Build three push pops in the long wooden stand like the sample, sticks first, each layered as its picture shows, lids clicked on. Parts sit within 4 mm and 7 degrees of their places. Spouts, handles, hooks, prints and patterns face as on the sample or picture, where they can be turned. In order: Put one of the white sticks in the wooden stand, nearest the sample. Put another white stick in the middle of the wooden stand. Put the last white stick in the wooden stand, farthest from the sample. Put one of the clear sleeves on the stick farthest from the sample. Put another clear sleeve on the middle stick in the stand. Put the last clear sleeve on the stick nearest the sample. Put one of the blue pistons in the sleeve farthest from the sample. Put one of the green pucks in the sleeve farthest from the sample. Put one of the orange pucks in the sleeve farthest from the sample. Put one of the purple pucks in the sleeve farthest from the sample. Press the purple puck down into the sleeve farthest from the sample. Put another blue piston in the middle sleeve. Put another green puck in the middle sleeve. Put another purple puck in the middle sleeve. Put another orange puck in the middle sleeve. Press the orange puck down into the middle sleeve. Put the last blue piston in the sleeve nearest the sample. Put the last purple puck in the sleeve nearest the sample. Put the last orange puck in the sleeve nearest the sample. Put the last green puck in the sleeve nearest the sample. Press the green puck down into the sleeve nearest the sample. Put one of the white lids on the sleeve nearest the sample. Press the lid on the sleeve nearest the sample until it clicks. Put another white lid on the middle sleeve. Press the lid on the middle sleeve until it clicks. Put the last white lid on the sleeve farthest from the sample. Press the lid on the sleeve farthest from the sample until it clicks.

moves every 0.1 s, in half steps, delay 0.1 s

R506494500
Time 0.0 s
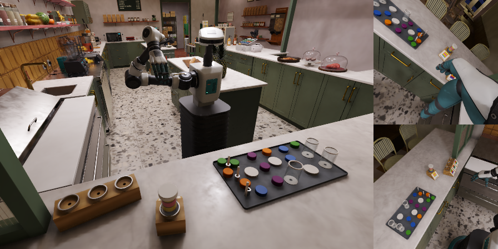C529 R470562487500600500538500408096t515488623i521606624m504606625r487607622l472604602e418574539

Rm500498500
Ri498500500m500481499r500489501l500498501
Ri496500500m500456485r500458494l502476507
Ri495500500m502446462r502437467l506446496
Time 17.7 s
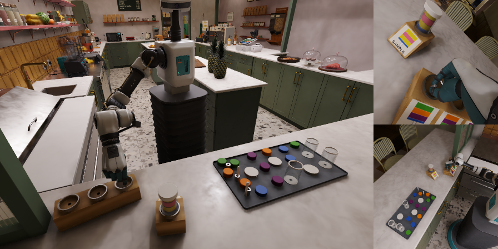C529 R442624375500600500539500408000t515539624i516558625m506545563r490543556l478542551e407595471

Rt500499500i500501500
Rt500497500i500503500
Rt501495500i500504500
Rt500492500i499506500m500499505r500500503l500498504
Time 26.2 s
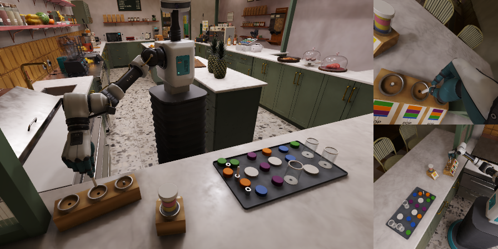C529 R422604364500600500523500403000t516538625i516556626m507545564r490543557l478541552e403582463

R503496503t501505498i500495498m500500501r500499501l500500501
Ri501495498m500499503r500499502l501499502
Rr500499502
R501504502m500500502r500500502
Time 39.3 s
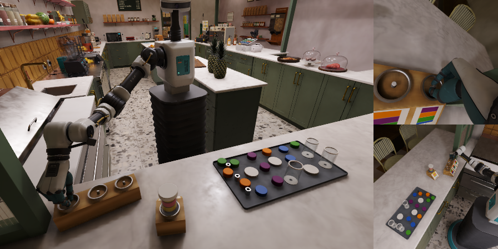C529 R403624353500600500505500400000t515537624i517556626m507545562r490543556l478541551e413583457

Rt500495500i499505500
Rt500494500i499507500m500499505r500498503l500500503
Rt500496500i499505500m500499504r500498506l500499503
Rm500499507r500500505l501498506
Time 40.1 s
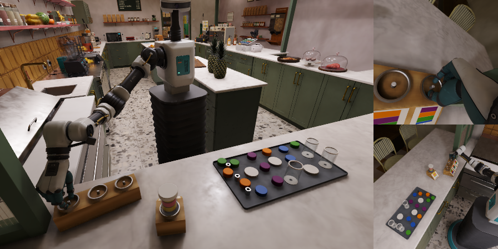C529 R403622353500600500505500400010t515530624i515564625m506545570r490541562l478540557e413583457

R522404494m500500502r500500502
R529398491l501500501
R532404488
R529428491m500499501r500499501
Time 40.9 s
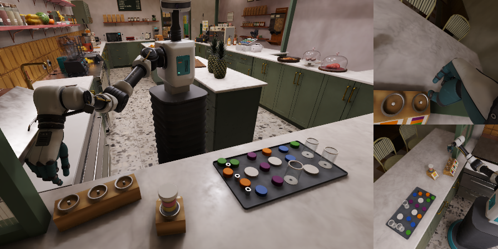C529 R411594349500600500505500400009t515530624i515564625m506544574r490540566l479539560e421573447

hold
hold
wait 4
Rt500499501i500502501m500500501
Rt499490502i500512502m499501511
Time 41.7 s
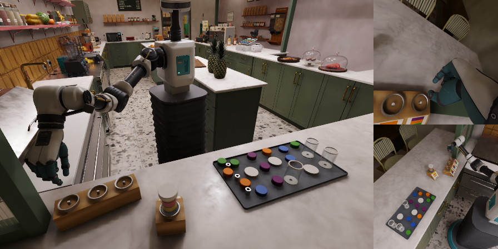C529 R411594349500600500505500400009t515530624i515564626m506543574r490540566l479539560e421573447

R501496504t499476502i501525502m498513533
Rt500466499i504533499m498542546
Rt501469496i507527496m500554536
Ri507515497m502546515
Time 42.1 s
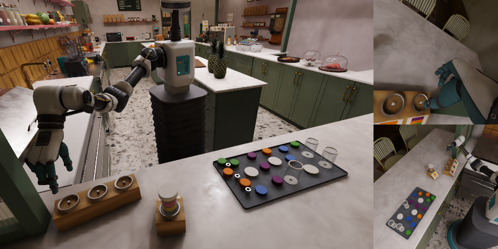C529 R411594349500600500505500400068t515501626i518596627m504570619r490540566l479539560e421573447

Rt500492498m502525502
Ri502504499
hold
hold
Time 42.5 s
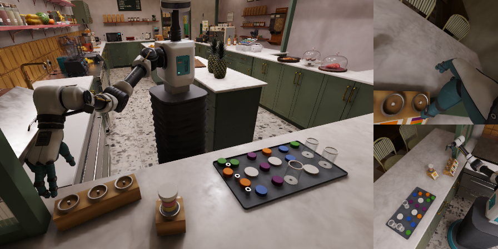C529 R411594349500600500505500400096t515488623i524605624m506606626r490540566l479539560e421573447

B500500502
B500500507
B500500516
B500500524
B500500532
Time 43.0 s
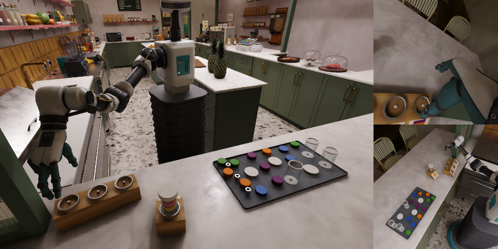C529 R416594347500600500507500400096t515488623i524605625m506606626r490540566l479539560e423573446

B500500540
B500500547
B500500555
B500500560
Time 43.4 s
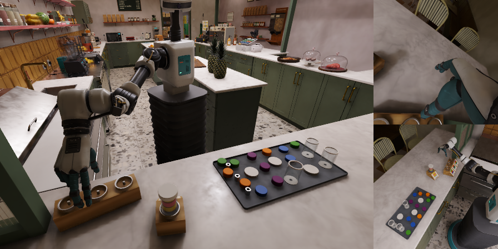C529 R439594340500600500519500402096t515488623i524605625m506606626r490540566l479539560e435573439

B500500566
B500500570
B500500575
R500496506 B500500578
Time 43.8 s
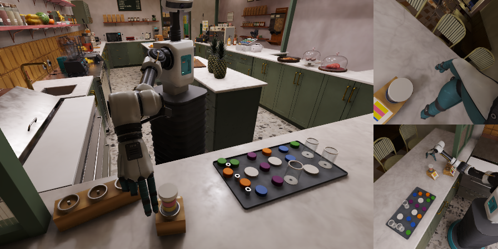C529 R480594335500600500538500407096t515488623i524605625m506606626r490540566l479539560e457573431

B500500580
B500500582
B500500581
B500500582
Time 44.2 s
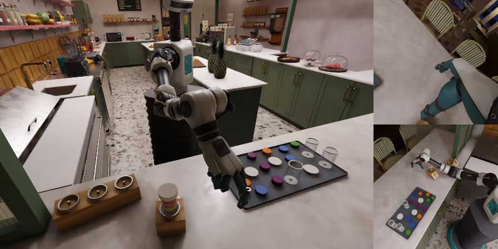C529 R531594339500600500559500419096t515488623i524605625m506606626r490540566l479539560e485573427

B500500581
B500500579
B500500577
B500500572
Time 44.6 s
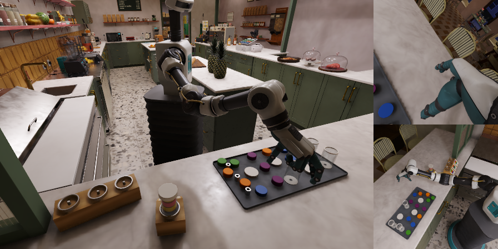C529 R580594356500600500577500436096t515488623i524605625m506606626r490540566l479539560e514573430

B500500568
B500500563
B500500558
B500500553
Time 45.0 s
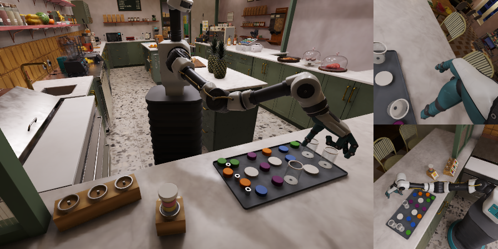C529 R617594380500600500588500453096t515488623i524605625m506606626r490540566l479539560e537573438

B500500545
B500500537
B500500529
B500500521
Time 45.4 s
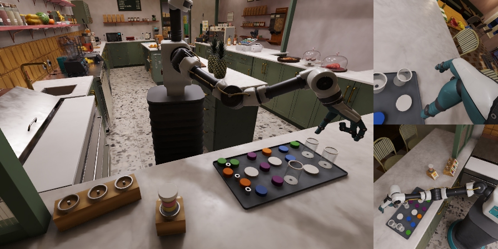C529 R640594400500600500594500467096t515488623i524605625m506606626r490540566l479539560e552573446

B500500514
hold
hold
hold
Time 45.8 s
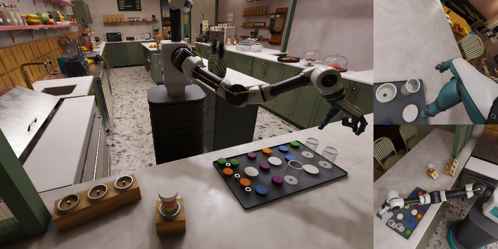C529 R646594407500600500596500471096t515488623i524605625m506606626r490540566l479539560e556573449

R505518512t500516502i500488501m500489500 B500500500
R517544522
R526570533500498500500t500513501i500489500m500489500
R529580536t500507499i500492499m500489499
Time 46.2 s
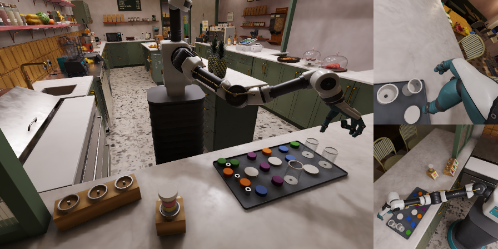C529 R648598408500600500596500471080t515500625i524594626m506597626r490540566l479539560e557574451

R525570531t500504500i500498500m500496500r500500499
R518552524t500502500i500497500m500497500r500500501
R506522513t500507500i500496500m500497500r500500499
R498504507t501517499i499491500m500491499r500500498l500500498
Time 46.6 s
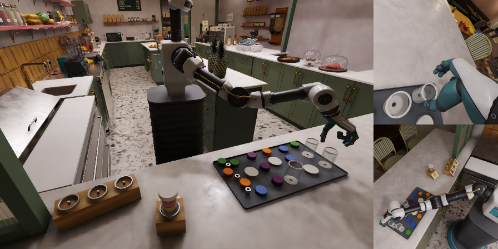C529 R654614415500600500596500472067t515507625i524589626m506589625r490540566l479539560e560578458

Rt500503500i500498500m500497500r500501500l500499500
Rt500493500i500503500m500502500r500500501l500500501
Rl500500501
R497496503500498500500m500502500
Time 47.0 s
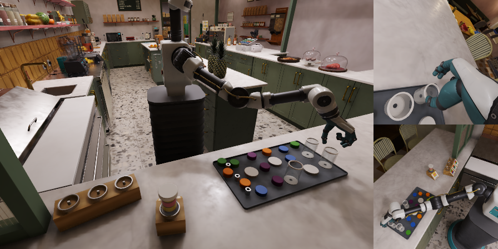C529 R654615415500600500596500472056t515513625i523584626m506585625r490540566l479539559e560578458

R494496500
R487498488
R480504480
R481516485
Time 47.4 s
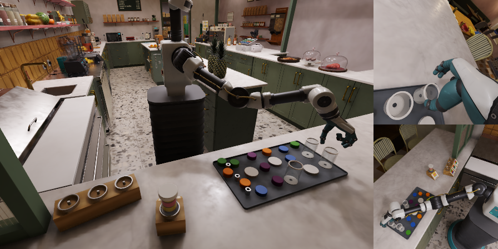C529 R654615414500600500596500472064t515508625i523586626m506587625r490540566l479539560e560578457

R489528494
R494534500
R497530503
R495516504
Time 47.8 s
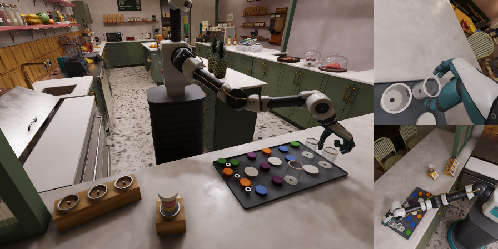C529 R652621411500600500596500472064t515508625i523586626m506587625r490540566l479539560e558580456

hold
hold
R496494501
hold
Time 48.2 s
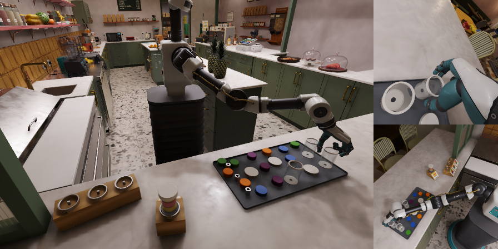C529 R652624411500600500596500472064t515508625i523586626m506587625r490540566l479539560e558581456

Rt500504500i500496500m500495500
hold
Rt500504500i500495500m500495500
Rt500504500i500495500m500495500
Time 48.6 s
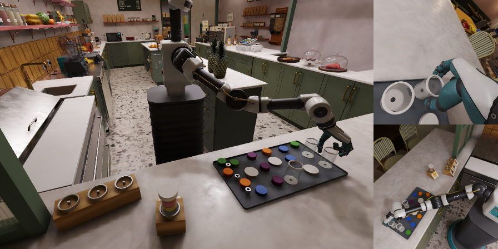C529 R652624411500600500596500472058t515510625i523583626m506583625r490540566l479539560e558581456

Ri500495500m500495500
Rt500503500i500495500m500495500
Rt500504500i500495500m500495500
Rt500499500i500495500m500495500
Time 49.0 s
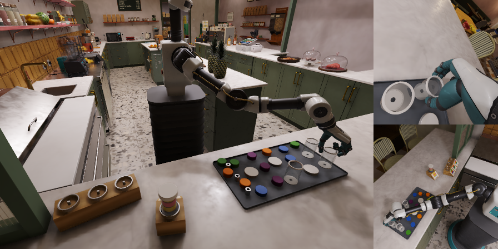C529 R652624411500600500596500472048t515514625i523578626m506577625r490540566l479539560e558581456

Rt500503500i500499500m500499500
Rt500510499i500497499m500498499r500500498l500500498
Rt501516498i500496499m500496499r500500497l501500497
Rt501515497i499494499m500494498r500500497
R497490503t501516498i499491499m500492498r500500497l501501497
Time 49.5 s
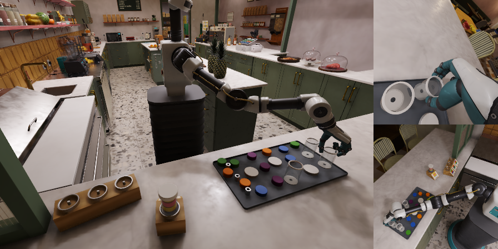C529 R652624411500600500596500472045t515516625i524576625m506575625r490540564l479539558e558581456

R497470503t501515498m500491498r500500497
R495444504r500500497l500500498
R494418502m500492498r500500497l500500498
R494400502
